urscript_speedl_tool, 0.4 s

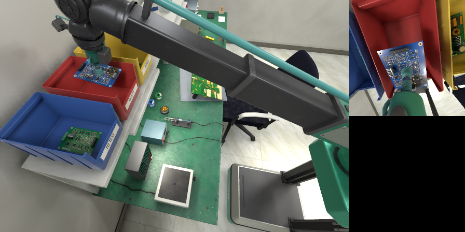R -228 316 371, -21 98 4, 20 0 98, 0. Camera 927, -1 83 56, 100 1 0

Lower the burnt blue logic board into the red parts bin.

speedl(in_tool([0.036, 0.002, 0.192, -0.01, -0.46, 0.00]), a=5)
rq_move(255)
